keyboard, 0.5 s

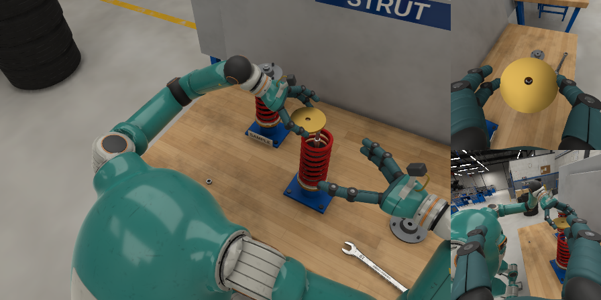R 176 589 421, -69 7 72, 72 12 68, 126, tips 0 -75 146, 12 74 147, -12 74 147. L 144 713 683, 76 62 -19, -31 9 -95, 95, tips 0 58 145, 12 -62 146, -12 -47 146. Base. Camera 1076, -9 77 63, 99 12 0

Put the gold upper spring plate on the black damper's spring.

L> d25 f16 s7 x14
